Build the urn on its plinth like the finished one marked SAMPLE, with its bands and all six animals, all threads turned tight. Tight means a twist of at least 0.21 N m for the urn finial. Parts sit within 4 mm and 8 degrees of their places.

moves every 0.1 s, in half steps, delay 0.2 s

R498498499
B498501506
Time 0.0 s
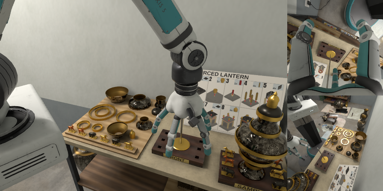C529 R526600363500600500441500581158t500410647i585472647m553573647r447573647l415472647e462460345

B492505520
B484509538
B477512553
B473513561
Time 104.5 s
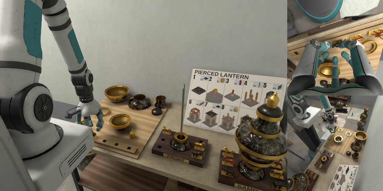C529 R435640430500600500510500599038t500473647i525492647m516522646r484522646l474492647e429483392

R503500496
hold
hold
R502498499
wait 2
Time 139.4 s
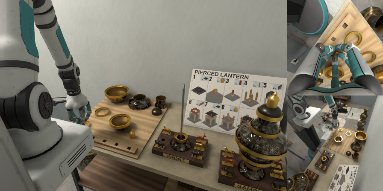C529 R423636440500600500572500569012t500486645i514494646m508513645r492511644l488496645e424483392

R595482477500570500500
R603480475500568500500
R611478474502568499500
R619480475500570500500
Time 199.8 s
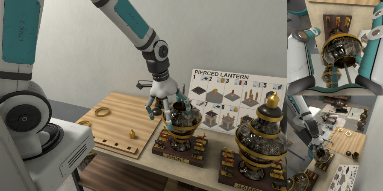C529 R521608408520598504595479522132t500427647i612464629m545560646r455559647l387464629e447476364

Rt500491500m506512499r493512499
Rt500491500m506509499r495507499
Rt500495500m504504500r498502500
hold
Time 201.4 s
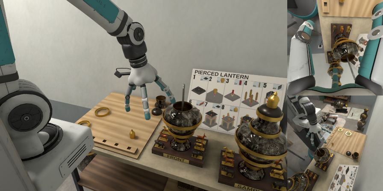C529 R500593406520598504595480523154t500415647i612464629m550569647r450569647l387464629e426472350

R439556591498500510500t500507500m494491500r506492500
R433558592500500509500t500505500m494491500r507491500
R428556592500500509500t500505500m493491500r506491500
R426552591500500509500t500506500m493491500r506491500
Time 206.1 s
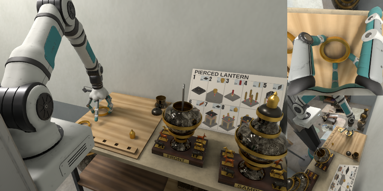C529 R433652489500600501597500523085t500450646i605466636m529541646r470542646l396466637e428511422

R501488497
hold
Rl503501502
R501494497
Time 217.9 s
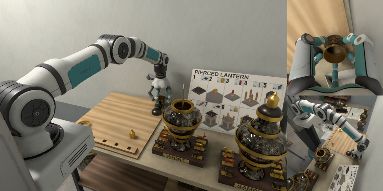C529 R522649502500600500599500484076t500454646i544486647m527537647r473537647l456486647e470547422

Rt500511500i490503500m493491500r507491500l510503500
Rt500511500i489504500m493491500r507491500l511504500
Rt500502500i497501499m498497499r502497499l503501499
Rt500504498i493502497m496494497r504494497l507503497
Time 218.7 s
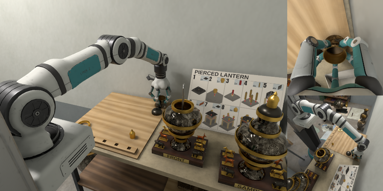C529 R521649502500600500599500484051t500466646i532489646m520527646r480527646l467489646e470547422

R501462497
R501456497
R500468496
hold
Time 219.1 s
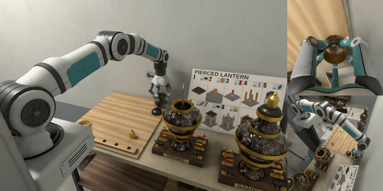C529 R522642502501600500599499484051t500466646i532489646m520527646r480527646l467489646e470542421

R499498498
hold
R498494496
R499474489
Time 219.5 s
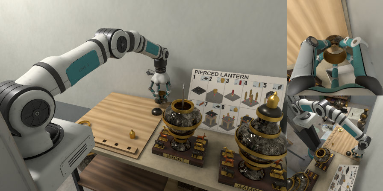C529 R521641502500600500599500484051t500466646i532489646m520527646r480527646l467489646e470542421

R503450479
R507428455
R509416429
R511410411
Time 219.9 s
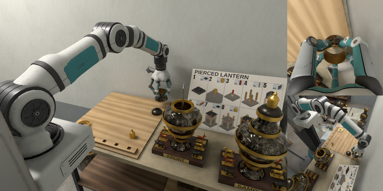C529 R522632498501600500599499484051t500466646i532489646m520527646r480527646l467489646e469531418

R510408404499500503500
R512410404
R512410404
R514410403498502501500
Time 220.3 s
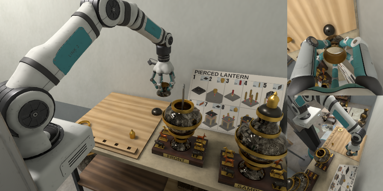C529 R524613478500600501599500484051t500466646i532489646m520527646r480527646l467489646e467508405

R514406403496502502500
R513406405
R512404408
R511406406
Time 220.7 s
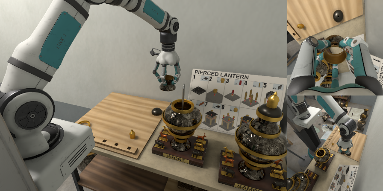C529 R527594458499600500599500483051t500466646i532489646m520527646r480527646l467489646e462492390

R512408404
R516412399
R520418398
R521426395
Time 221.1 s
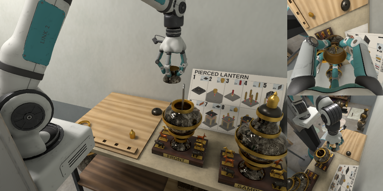C529 R530575438499600500599500483051t500466646i532489646m520527646r480527646l467489646e455482375

R522434397498498501500
R520454411
R518476430
R511506457
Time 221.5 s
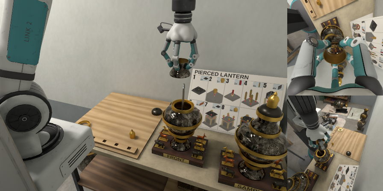C529 R534562417499600500599501484051t500466646i532489646m520527646r480527646l467489646e450477365

R504532480
R501560493
R500580496
R499592498
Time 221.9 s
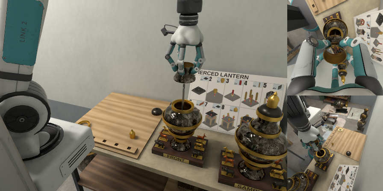C529 R536569411499600499599501484051t500466646i532489646m520527646r480527646l467489646e451478364

R497592499
R497572499
R498548496
R498522496
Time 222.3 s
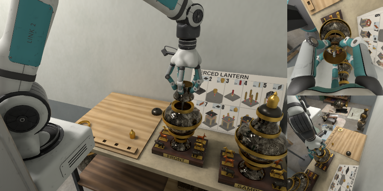C529 R536587411499600499599501484051t500466646i532489646m520527646r480527646l467489646e456480367

hold
R497498499
hold
hold
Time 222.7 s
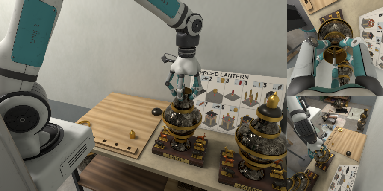C529 R535591411499600499599501484051t500466646i532489646m520527646r480527646l467489646e457481367

R499496498
R499500498
R497506499
R497510499
R497510499
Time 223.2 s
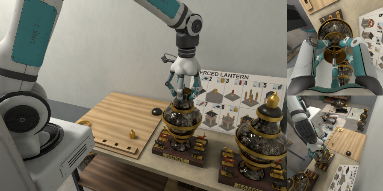C529 R535592411499600499599501484051t500466646i532489646m520527646r480527646l467489646e458481368

R496508497
R498506496
R499504498
R499500498t500505498i494503498m496495498l508504497
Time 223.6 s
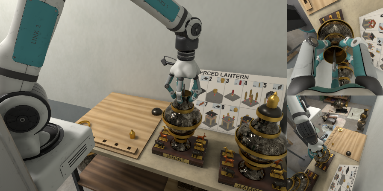C529 R535594411499600499599501484051t500466646i532489646m520527646r480527646l467489646e458481368

hold
hold
Rt500504499i496502499l504503498
Rt500496502i506499503m501502502r499500501l495500502
Rt500476506i531491506m513518506r489515505l466490505
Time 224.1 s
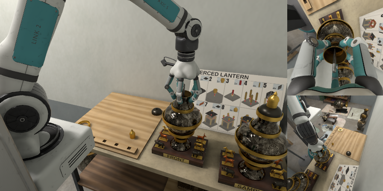C529 R535594411499600499599501484051t500466646i532490646m520527646r480527646l467489646e459481368

Rt500465506i558482498m522530505r474535504l438480496
Rt500453500i567478486m525534502r473537502l431477484
Rt500465495i547484484m520527497r478530497l450483479
Rt500478495m514519495r487518495l474491483
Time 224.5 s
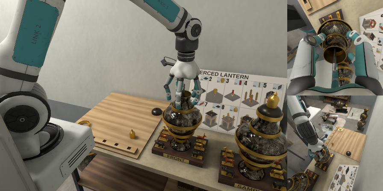C529 R535594411499600499599501484117t500432652i581474648m538552652r460555652l414472647e459481368

Rt500492497i512496491m509512496
Rt500497499i510496491l495498495
Rt500498499i508497493
R499496498
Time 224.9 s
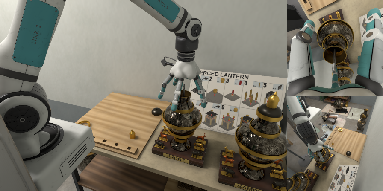C529 R535594411499600499599501484158t500411647i608465633m552571647r448572647l389464630e459481368

R499476498t500499500
R499450498
R496426497t500501500
R496416497t500502500m499499500r501499500
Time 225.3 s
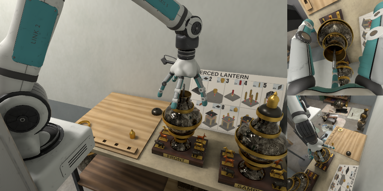C529 R535589412499600499599501484158t500409647i613463629m553572647r447572647l387463629e457480367

R497426499t500506500m497496500r503496500
R491448500t500508500m495494500r505494500
R471476505t500510500m494492500r506492500
R450502511t500510499m494492499r506492499
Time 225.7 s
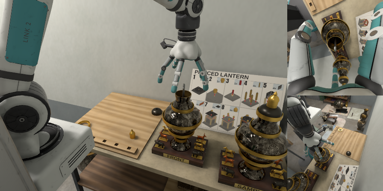C529 R534575412499600499599501484153t500415647i613463629m550568647r450568647l387463629e452478364

R425526520t500508500m494492499r506492499
R406544525t500506500m494492499r506492499
R397556529t500506500m494492500r506492500
R395560530502502499500t500506500m494491500r506491500
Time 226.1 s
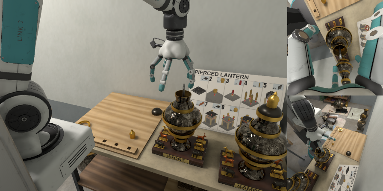C529 R520579416499600499599501484129t500426647i613463629m542558646r458558646l387463629e444475363

R394560533t500507500m493491500r507490500
R395558535t500507500m493490500r507490500
R396560538t500508500m493491500r507491500
R397560540t500508500m497496500r503496500
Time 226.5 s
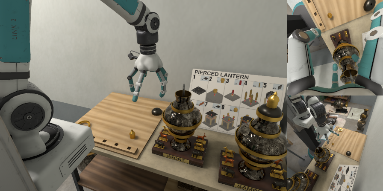C529 R497592423500600499599500483107t500434647i613463629m535548646r465548646l387463629e438474363

R399560539t500508500m497496500r503496500
R400562541t500508500
R400564541t500504500
R400564541t500505500
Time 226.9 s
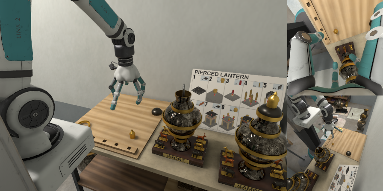C529 R475606432500600499599500483091t500444647i613463629m531542647r469542646l387463629e436475368

R403564542502500499500t500503500i499500501m498497500r502498500l501500501
R403564542t500507499i496501504m496494499r504494499l503501503
R401562543t500501500i500501500m500499500r499500500l500500501
R399560544i501500499m501502500r499502500
